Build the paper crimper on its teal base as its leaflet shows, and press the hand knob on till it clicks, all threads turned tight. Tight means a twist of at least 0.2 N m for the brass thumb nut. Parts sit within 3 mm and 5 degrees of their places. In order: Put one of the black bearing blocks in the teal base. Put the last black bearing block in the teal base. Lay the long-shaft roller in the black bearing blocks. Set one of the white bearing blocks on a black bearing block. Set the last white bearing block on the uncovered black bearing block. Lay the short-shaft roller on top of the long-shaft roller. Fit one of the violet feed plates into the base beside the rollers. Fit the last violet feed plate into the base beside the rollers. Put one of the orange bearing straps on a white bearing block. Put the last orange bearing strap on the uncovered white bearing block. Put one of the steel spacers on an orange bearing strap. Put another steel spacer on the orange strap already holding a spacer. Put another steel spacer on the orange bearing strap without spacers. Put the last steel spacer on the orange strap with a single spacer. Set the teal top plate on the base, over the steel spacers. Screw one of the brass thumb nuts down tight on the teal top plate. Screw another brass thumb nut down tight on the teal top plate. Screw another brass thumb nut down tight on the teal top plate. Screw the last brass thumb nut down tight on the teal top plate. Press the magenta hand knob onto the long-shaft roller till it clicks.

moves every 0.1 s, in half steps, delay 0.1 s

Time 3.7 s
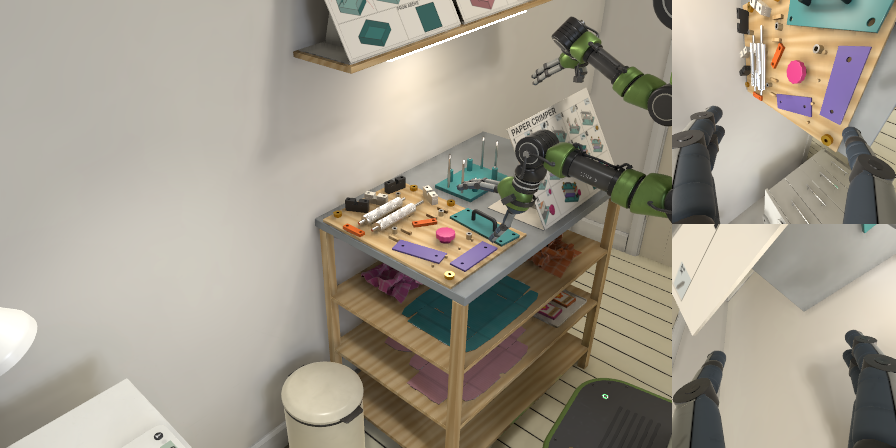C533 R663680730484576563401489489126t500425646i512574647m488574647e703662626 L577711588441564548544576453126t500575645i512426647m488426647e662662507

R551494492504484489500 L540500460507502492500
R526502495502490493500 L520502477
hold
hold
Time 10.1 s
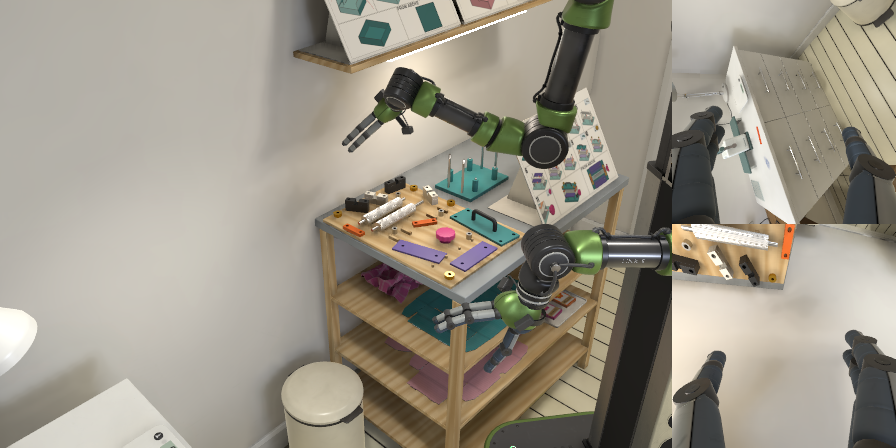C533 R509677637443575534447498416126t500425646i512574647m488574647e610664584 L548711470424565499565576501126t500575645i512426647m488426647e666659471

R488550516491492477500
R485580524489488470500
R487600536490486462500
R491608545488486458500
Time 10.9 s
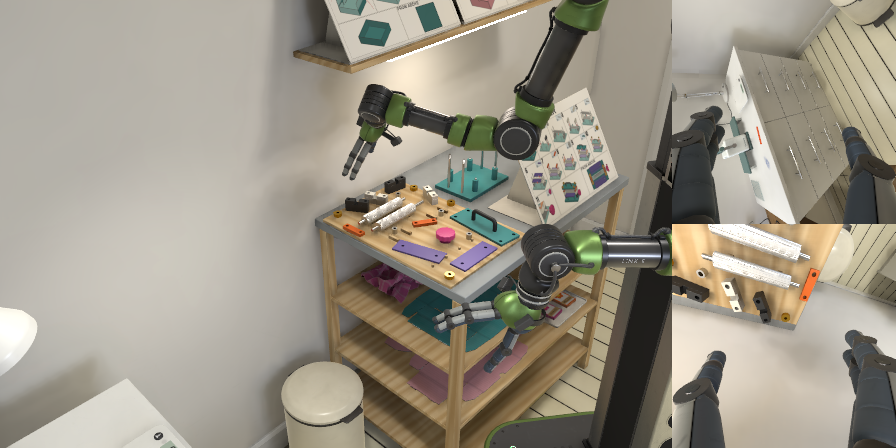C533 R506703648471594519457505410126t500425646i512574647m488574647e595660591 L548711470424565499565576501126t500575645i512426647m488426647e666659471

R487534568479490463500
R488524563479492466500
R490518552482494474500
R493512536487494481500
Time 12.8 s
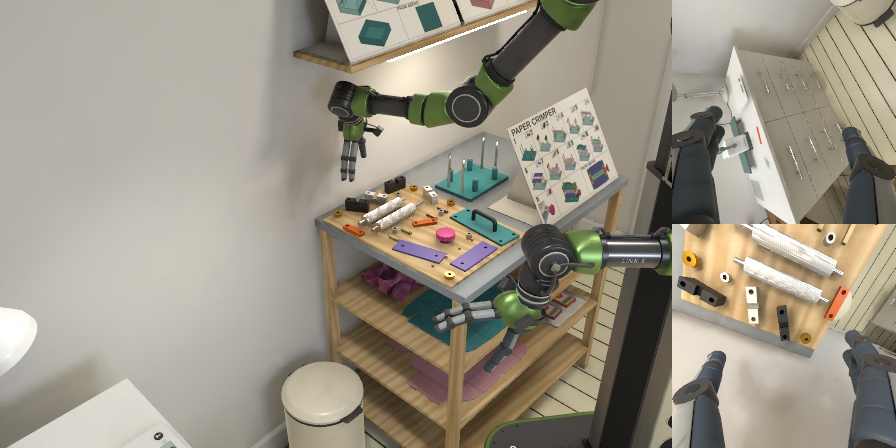C533 R502713664499600500466500406126t500426646i512573647m488573647e573647607 L548711470424565499565576501126t500575645i512426647m488426647e666659471

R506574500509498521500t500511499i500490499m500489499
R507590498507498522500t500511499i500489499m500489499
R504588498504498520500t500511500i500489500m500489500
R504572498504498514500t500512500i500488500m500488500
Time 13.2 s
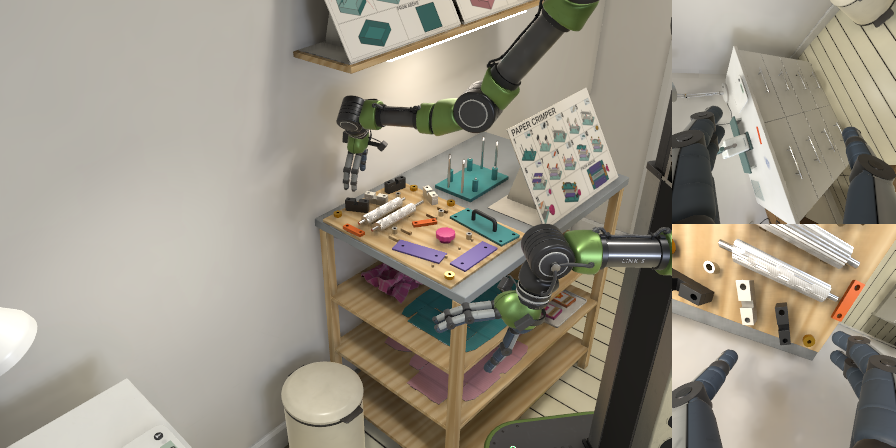C533 R503722664491600504467500406103t500439646i512560647m488559647e577650605 L548711470424565499565576501126t500575645i512426647m488426647e666659471

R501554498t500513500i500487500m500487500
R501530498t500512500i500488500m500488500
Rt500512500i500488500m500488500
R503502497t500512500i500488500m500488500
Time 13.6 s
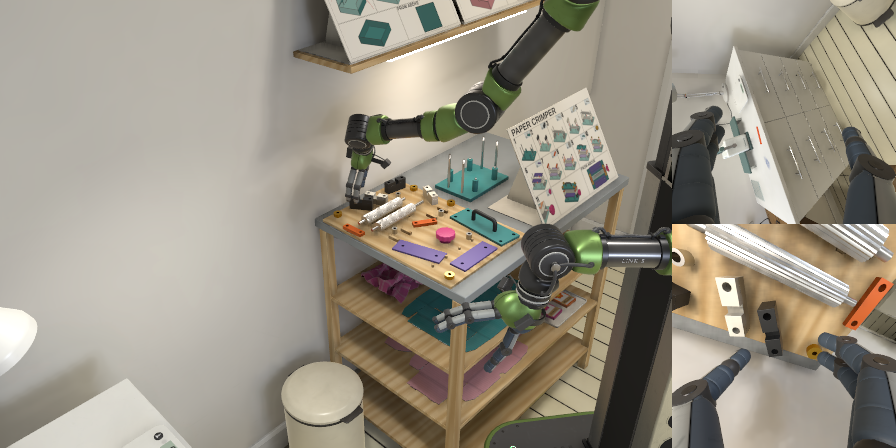C533 R503734664484599505468500405074t500454645i512545646m488545646e577650605 L548711470424565499565576501126t500575645i512426647m488426647e666659471

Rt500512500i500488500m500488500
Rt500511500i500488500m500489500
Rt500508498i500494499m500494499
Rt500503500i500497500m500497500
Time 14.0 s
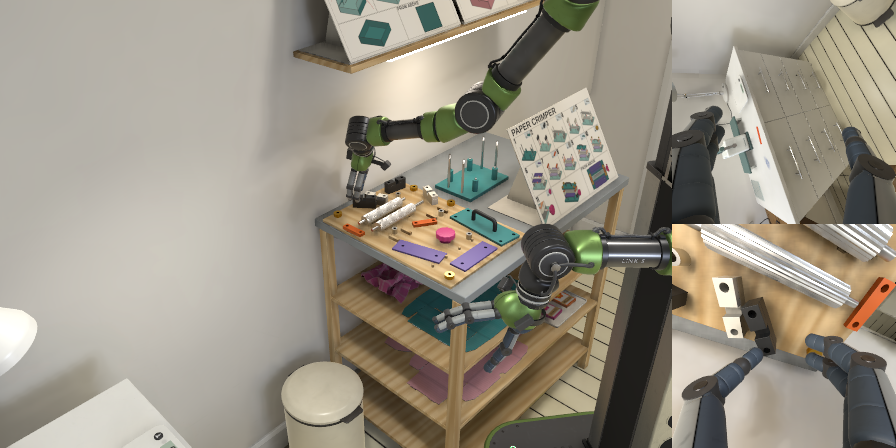C533 R503735664484599505468500405043t500470646i512530647m488530647e578650605 L548711470424565499565576501126t500575645i512426647m488426647e666659471

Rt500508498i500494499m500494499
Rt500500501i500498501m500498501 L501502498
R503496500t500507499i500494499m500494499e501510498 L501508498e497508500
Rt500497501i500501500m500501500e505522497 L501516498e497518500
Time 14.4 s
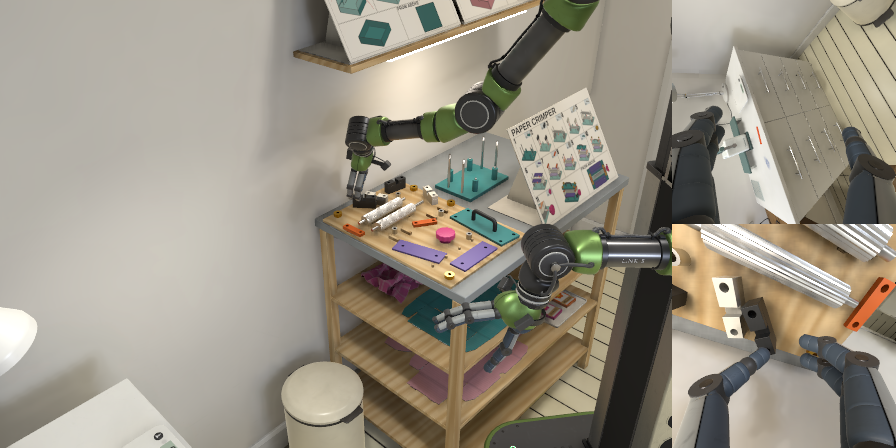C533 R503735664484599505468500405032t500476644i512525646m488525646e577650605 L548711470424565499565576501126t500575645i512426647m488426647e666659471

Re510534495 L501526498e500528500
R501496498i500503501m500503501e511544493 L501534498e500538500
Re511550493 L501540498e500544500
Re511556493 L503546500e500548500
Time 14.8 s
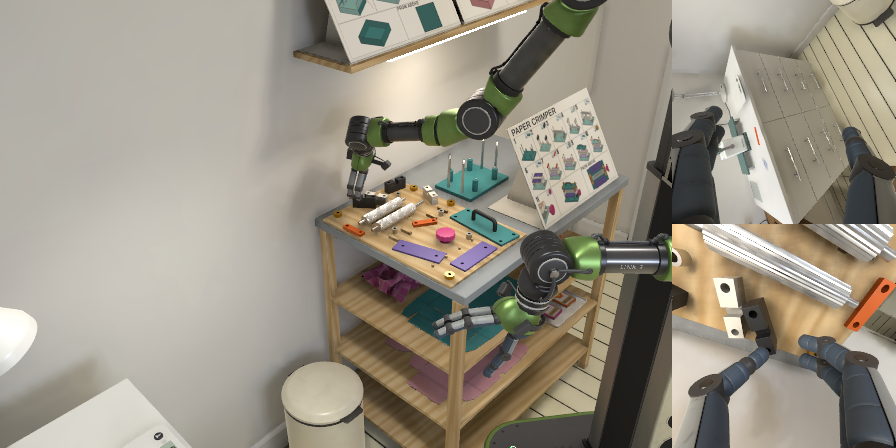C533 R503735664484599506468500405032t500475645i512524646m488524646e579655604 L548714470424564499564576501126t500575645i512426647m488426647e666662471

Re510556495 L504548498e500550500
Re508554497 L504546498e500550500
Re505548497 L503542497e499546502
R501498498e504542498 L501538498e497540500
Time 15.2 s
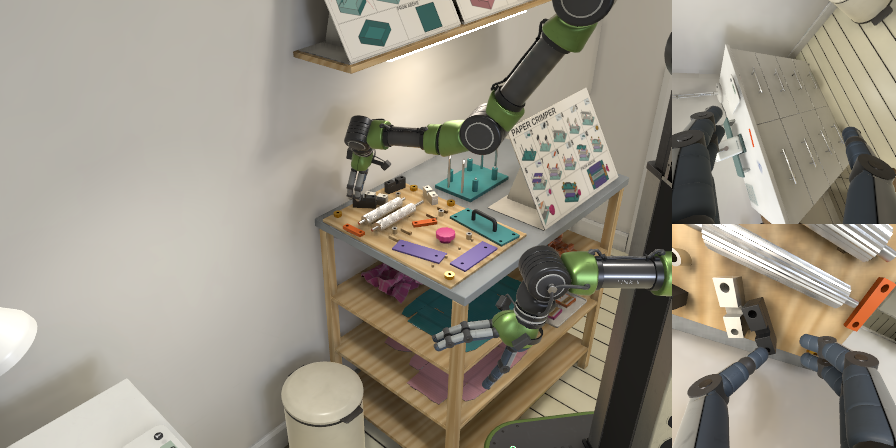C533 R503735664484599506468500405035t500474645i512525647m488525647e581664603 L548723470424565499565576501126t500575645i512426647m488426647e666670471

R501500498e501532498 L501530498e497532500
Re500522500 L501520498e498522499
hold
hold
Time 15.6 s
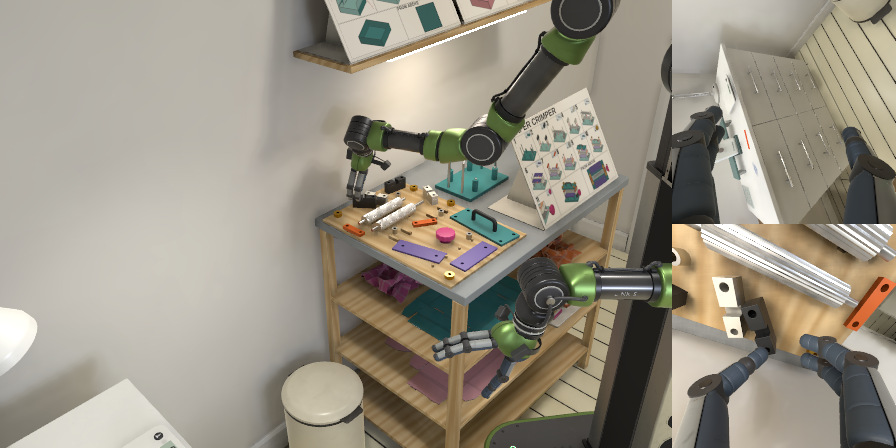C533 R503735664484599506468500405035t500474645i512525647m488525647e582670603 L548728470424565499565576501126t500575645i512426647m488426647e666676471

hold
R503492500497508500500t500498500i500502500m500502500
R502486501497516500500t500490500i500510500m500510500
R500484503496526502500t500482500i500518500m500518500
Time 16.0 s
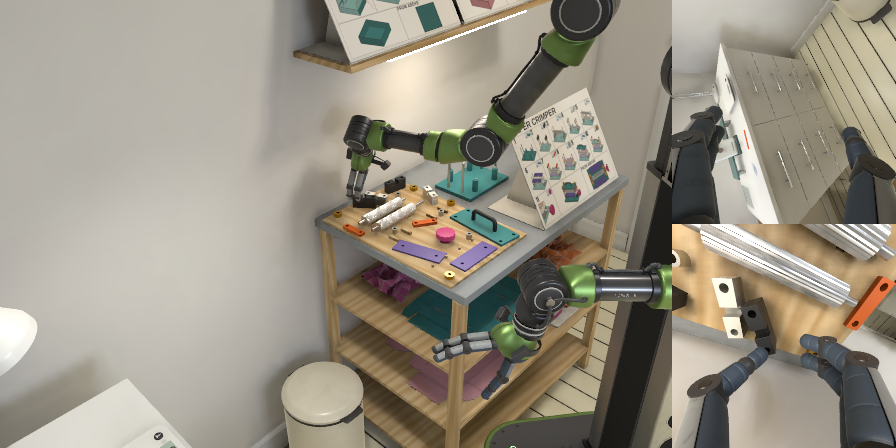C533 R503734664484599505466499406036t500473645i512526647m488526647e581671603 L548729470424565499564576501126t500575645i512426647m488426647e666677471

R499488504495532503500t500480500i500520500m500520500
R499492507492540503500
R499496507490544505500
R499498510490544505500 L503500500
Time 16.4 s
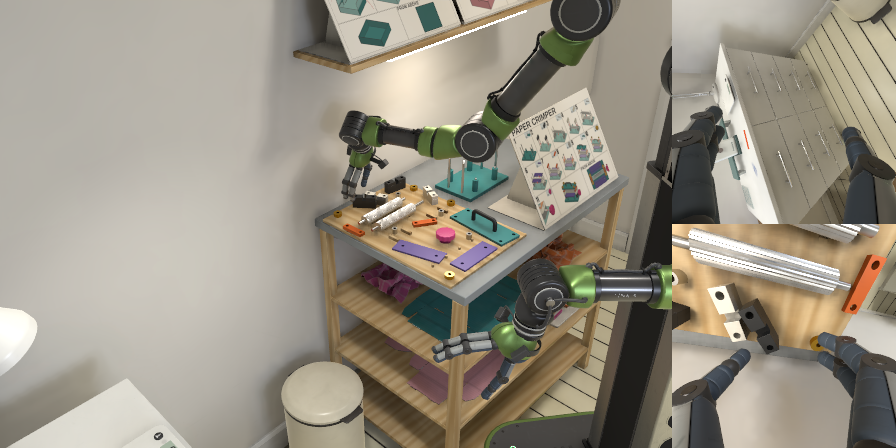C533 R502733665483598505449495414076t500453645i512546647m488546647e579669605 L548729470424565499565576501126t500575645i512426647m488426647e666677471

R499500510492544506500
R499500510492544506500
R501502508492546506500
R503500508492546506500
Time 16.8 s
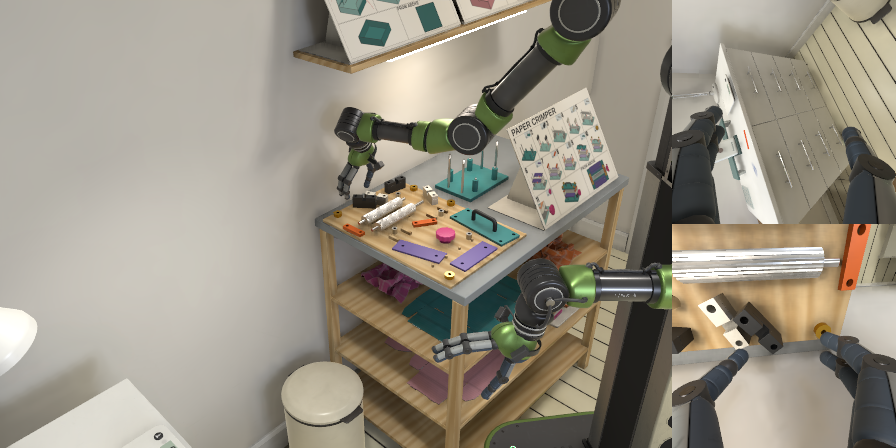C533 R502733667481598504429489431079t500451645i512547647m488547647e574665608 L548729470424565499565576501126t500575645i512426647m488426647e666677471

R506498508492546506500
R508496507490544505500
R509494505490544505500
R513494503489544504500
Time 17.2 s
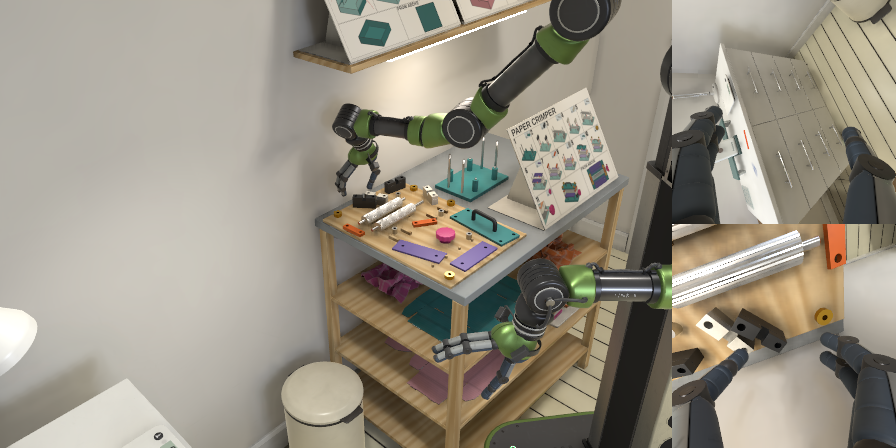C533 R502733668479598505413484453079t500451645i512547647m488548647e572662612 L548729470424565499565576501126t500575645i512426647m488426647e666677471

R515490505489546504500
R516490503489546501500
R517490502489546501500
R517492502490544502500
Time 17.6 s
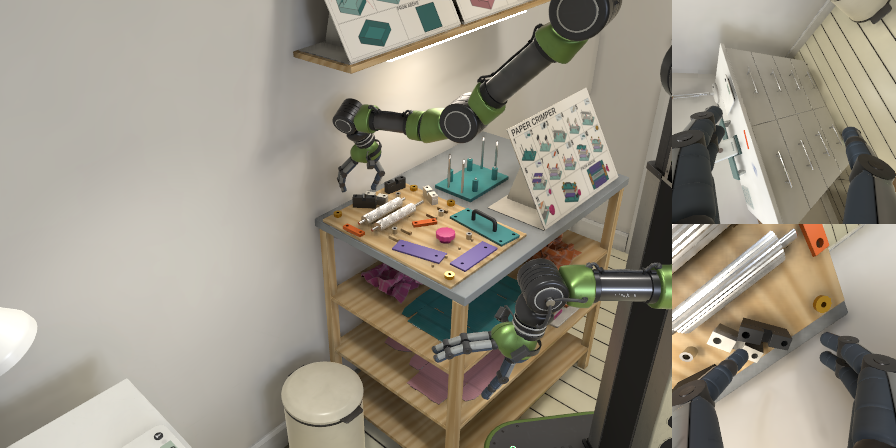C533 R504732669478597505404480478079t500451645i512547647m488548647e571660615 L548729470424565499565576501126t500575645i512426647m488426647e666677471

R518494500490544502500
R518500500490542502500
R518504500492538501500
R514514499494530500500
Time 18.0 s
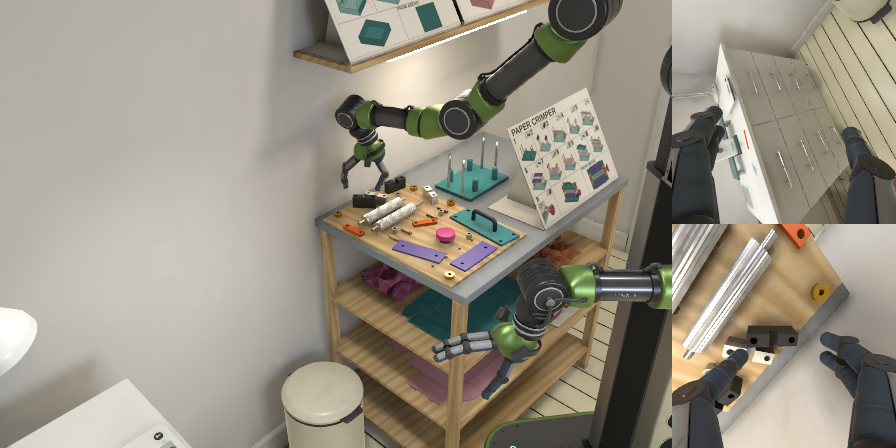C533 R507732669478598505402478504079t500451645i512547647m488548647e571659617 L548729470424565499565576501126t500575645i512426647m488426647e666677471

R510518498497522500500
R507516498
hold
hold
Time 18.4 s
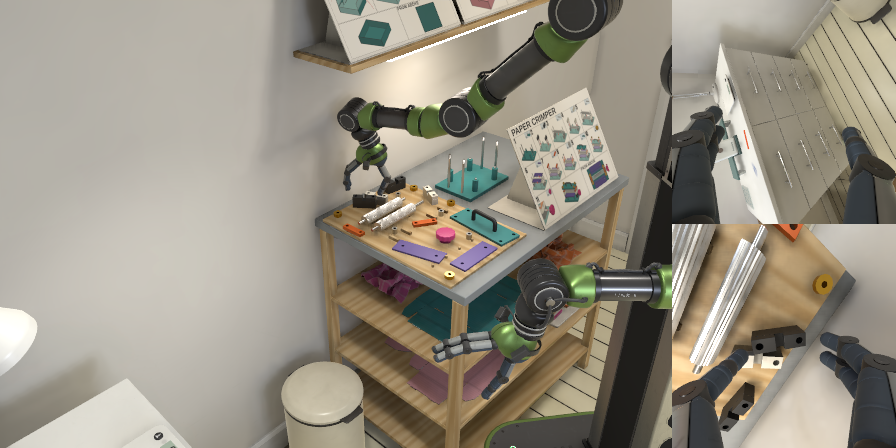C533 R508735669479598506404478516079t500451645i512547647m488548647e571658619 L548729470424565499565576501126t500575645i512426647m488426647e666677471

hold
hold
R501504498497502497500
R501512498494502495500
R498520499495502493500
